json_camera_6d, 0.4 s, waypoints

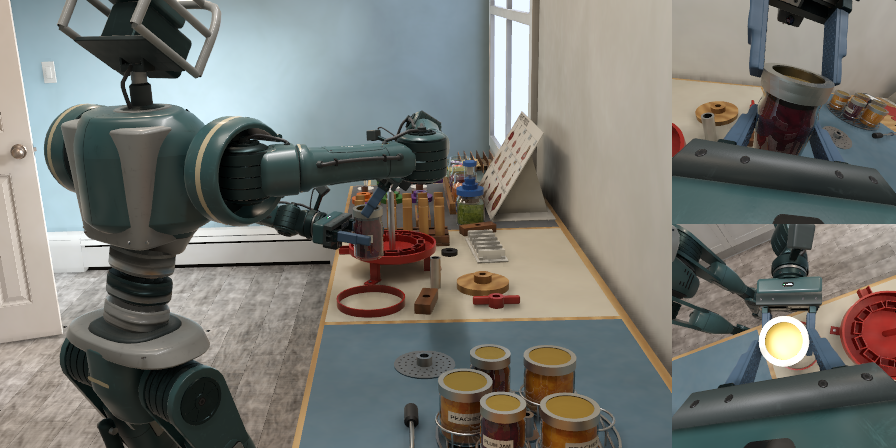R 75 -38 1767, -52 78 35, 21 -28 94, 65. L 79 25 1783, 91 16 -39, -42 27 -86, 65. Base. Camera 699, -5 -96 -28
{"right": {"position": [0.075, -0.038, 1.767], "rotation": [-0.828, -0.560, 0.012, 0.206, -0.283, 0.937], "gripper": 0.065}, "left": {"position": [0.079, 0.025, 1.783], "rotation": [0.034, -0.949, -0.315, -0.423, 0.272, -0.864], "gripper": 0.065}, "base": [0.000, 0.000, 0.000]}

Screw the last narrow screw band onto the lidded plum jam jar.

{"right": {"position": [0.075, -0.032, 1.768], "rotation": [-0.805, -0.586, 0.094, 0.310, -0.281, 0.908], "gripper": 0.055}, "left": {"position": [0.079, 0.024, 1.783], "rotation": [0.032, -0.949, -0.314, -0.423, 0.272, -0.864], "gripper": 0.055}, "base": [0.000, 0.000, 0.000]}
